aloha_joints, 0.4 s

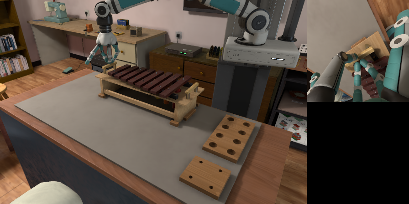R joints 69 60 48 0 72 -145, 326 -674 179, 0 0 -100, 23 97 0, 11, tips 0 -14 147, 113 -37 129, 8 11 146, -9 11 147, -113 -36 129. Torso joints 711. Base. Camera 1286 -54 571, -81 -31 -50, -36 93 0
[1.197, 1.051, 0.831, 0.003, 1.257, -2.533, 0.07, 0.000, -0.014, 0.147, 0.113, -0.037, 0.129, 0.008, 0.011, 0.146, -0.009, 0.011, 0.147, -0.113, -0.036, 0.129, 0.711, 0.000, 0.000, 0.000]

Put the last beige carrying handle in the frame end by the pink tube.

[1.192, 1.034, 0.865, 0.003, 1.240, -2.528, 0.14, 0.000, -0.019, 0.147, 0.114, -0.037, 0.128, 0.012, 0.016, 0.147, -0.011, 0.015, 0.147, -0.112, -0.037, 0.129, 0.711, 0.000, 0.000, 0.000]
